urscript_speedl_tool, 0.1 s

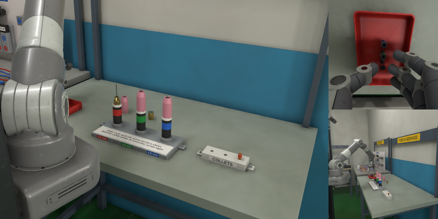R -436 516 1242, -2 100 -4, -48 -5 -88, 17, tips 0 -21 175, 30 27 178, 0 19 178, -30 27 178. Camera 570, 1 41 91, 100 -3 0

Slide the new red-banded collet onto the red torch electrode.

speedl(in_tool([0.105, 0.005, -0.161, 0.00, -0.01, 0.26]), a=5)
rq_move(214)
set_thumb([0.000, 0.000, 0.000])
set_index([0.000, 0.000, 0.000])
set_middle([0.000, 0.000, 0.000])
set_ring([0.000, 0.000, 0.000])
